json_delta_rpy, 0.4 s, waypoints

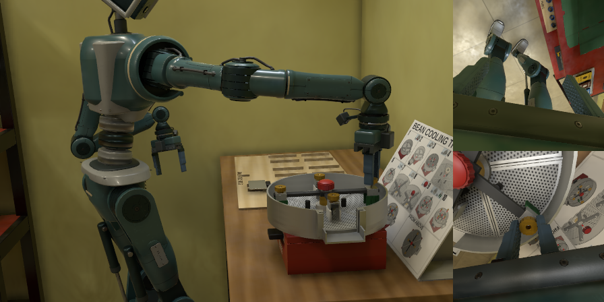R 352 -703 183, -1 0 -100, 92 38 -1, 25. L 227 156 37, 0 -24 -97, 44 -87 22, 110. Base. Camera -527 -1516 549, 50 83 -24, 85 -52 -5

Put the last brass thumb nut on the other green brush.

{"right": {"position": {"x": -0.1, "y": 0.0, "z": 8.2}, "rotation": {"roll": 0.0, "pitch": -0.1, "yaw": 0.0}, "grip": 0.13}, "left": {"position": {"x": 0.0, "y": 0.1, "z": 0.0}}, "base": {"forward": 0.0, "left": 0.1, "turn_left": 0.0}}
